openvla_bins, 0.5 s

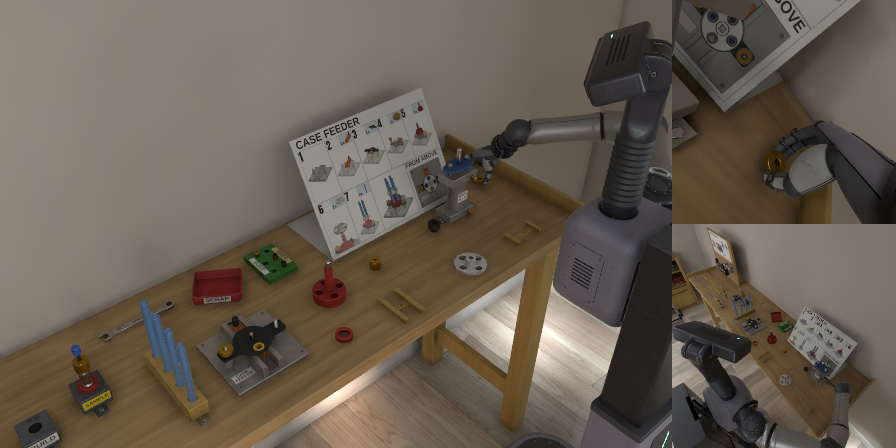R 392 -125 1917, 3 80 60, -64 -45 63, 23, tips 13 21 104, 20 57 105, 5 57 105, -8 34 52. Base. Camera 1079, -3 -80 -60

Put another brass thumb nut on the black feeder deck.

139 116 62 128 128 128 27 128 128 128 128 128 128 128 128 128 128 128 126 128 128 128
